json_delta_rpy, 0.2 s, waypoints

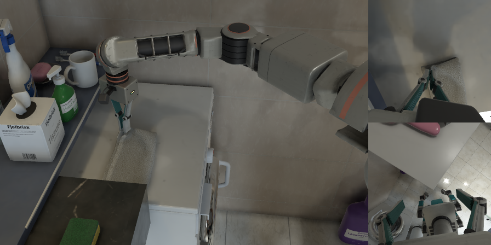R 495 19 899, 0 0 -100, 0 -100 0, 144. L -210 838 804, 0 0 -100, 35 -94 0, 4. Camera -626 -19 1596, 46 61 -64, 79 -61 -1

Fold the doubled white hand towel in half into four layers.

{"right": {"position": {"x": 0.1, "y": -0.1, "z": 0.0}}, "left": {"position": {"x": -1.5, "y": 4.6, "z": -12.8}, "rotation": {"roll": 0.4, "pitch": 0.1, "yaw": -0.1}, "grip": 0.00}}
